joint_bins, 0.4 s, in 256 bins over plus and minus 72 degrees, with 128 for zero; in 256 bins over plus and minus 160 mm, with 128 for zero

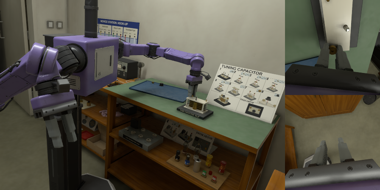R joints -49 47 -100 130 32 123 -29, 303 -551 200, 39 -14 -91, -33 -95 1, 31. L joints 88 61 89 88 56 106 -45, 549 364 98, 0 0 -100, -61 -79 0, 21. Torso joints 754. Base. Camera 622 -970 511, -27 91 -32, 95 31 9

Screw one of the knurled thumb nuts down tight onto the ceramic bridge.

128 128 128 128 128 128 128 83 134 127 120 128 132 125 50 0 128 128 128 128
